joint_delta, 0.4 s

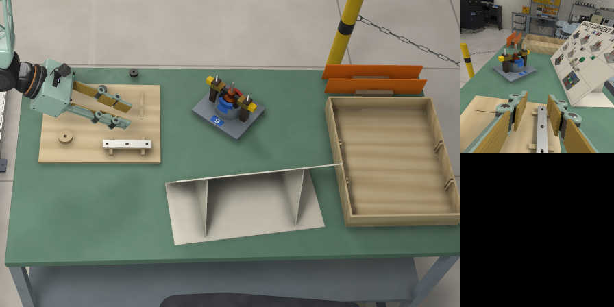R joints -23 49 137 -129 64 4, 757 51 134, 74 -45 -50, -50 -86 2, 44. Torso joints 155. Base. Camera 249 -1007 1740, 37 42 -83, 84 -53 10

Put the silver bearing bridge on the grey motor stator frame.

R523505548427490559500 B500500500
